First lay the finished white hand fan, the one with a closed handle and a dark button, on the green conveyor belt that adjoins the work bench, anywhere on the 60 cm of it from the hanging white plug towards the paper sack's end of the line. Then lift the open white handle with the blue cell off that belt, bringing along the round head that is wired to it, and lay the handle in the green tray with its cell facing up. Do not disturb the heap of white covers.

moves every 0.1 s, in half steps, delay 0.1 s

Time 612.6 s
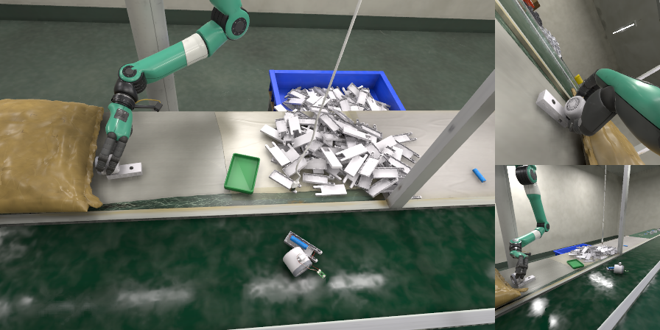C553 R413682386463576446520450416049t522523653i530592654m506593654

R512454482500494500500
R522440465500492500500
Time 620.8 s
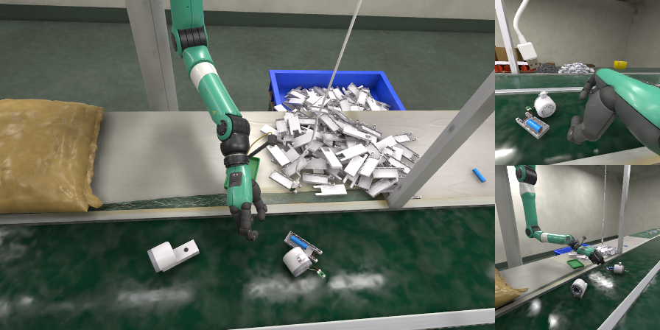C553 R524680337544578456463470412029t524524633i525592635m509554593

R562528504520510481500
R546524502516506487500
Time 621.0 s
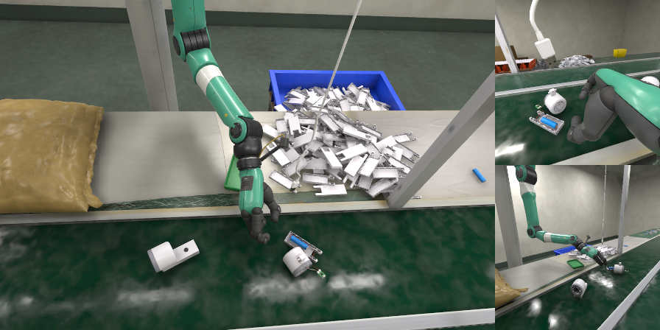C553 R532683338549577459457480412029t524524633i525592635m509554593

R529516501510504492500
R513506499505502496500
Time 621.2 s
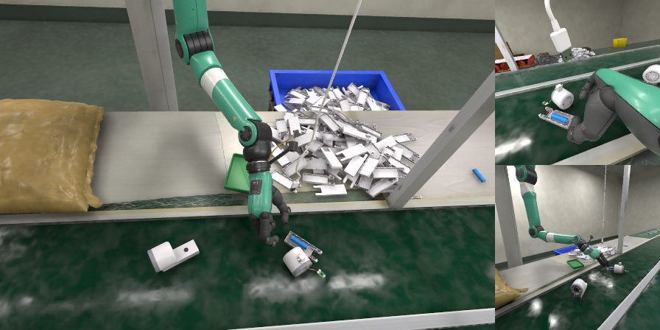C553 R537686338551577462454487412029t524524633i525592635m509554593

R504502500
hold
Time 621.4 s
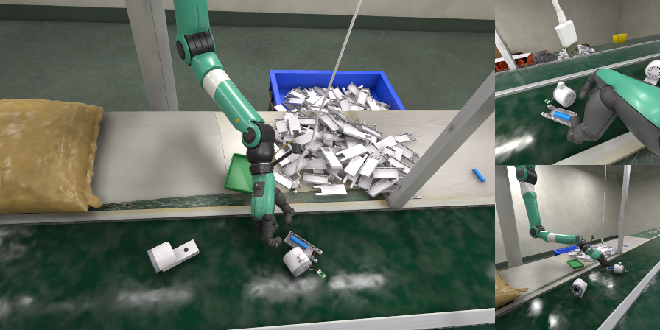C553 R538686338552577462454489412029t524524633i525592635m509554593

hold
R500500500
hold
R502500499502502499500
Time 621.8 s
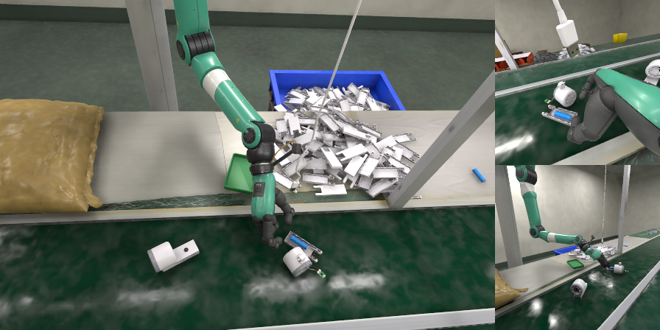C553 R538686338552577463454489412029t524524633i525592635m509554593

R511504500506506498500
R520510500508508494500
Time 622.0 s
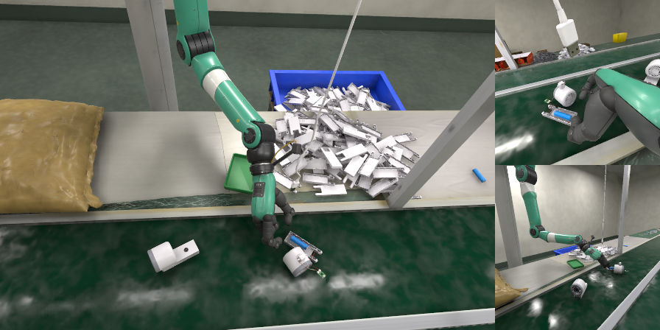C553 R538686338552577463453490413029t524524633i525592635m509554593

R525520498510510492500
R525528498508512494500
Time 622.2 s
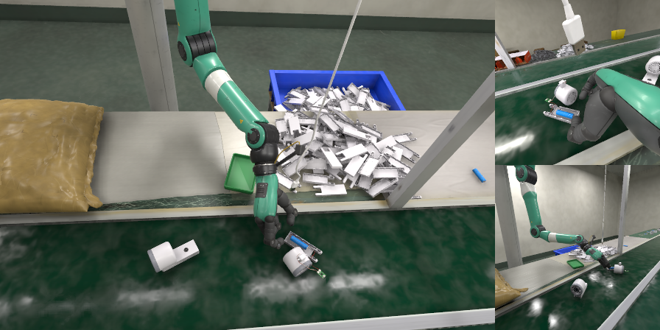C553 R541688338553577464449494414029t524524633i525592635m509554593

R520530496507508495500
R511526495
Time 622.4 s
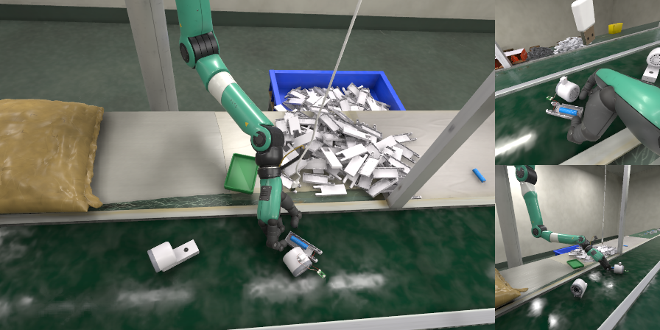C553 R544691338553577463446498416029t524524633i525592635m509554593

R504522498502502499500
R504514498
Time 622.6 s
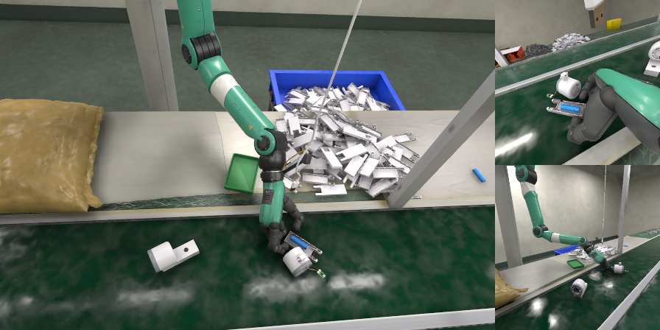C553 R544694337553576464445499416029t524524633i525592635m509554593

hold
hold
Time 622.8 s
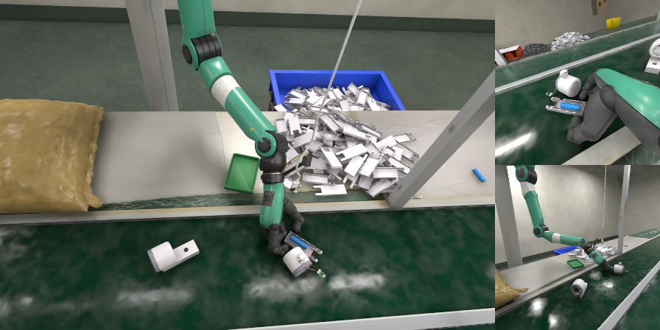C553 R545695337553576464445499417029t524524633i525592635m509554593

Rt500502500i500497500
Rt500508500i501492500
Rt500511500i501488500
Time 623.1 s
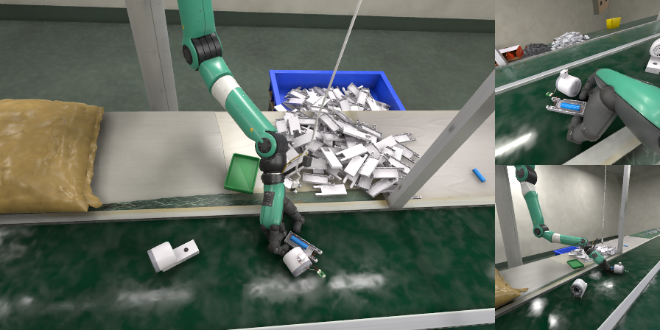C553 R545695337553576464445499417027t524525633i525591635m509554593

Rt499511500i501488500
Rt499508500i500495500
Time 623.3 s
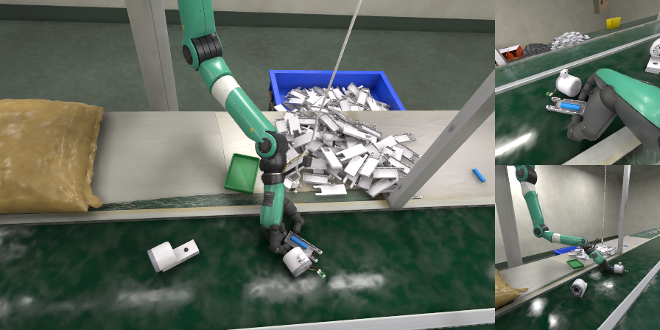C553 R545695337553576464445499417017t525531633i526583635m509554593

Rt500500499i501497498m500500499
Rt500505497i502492495m500500496
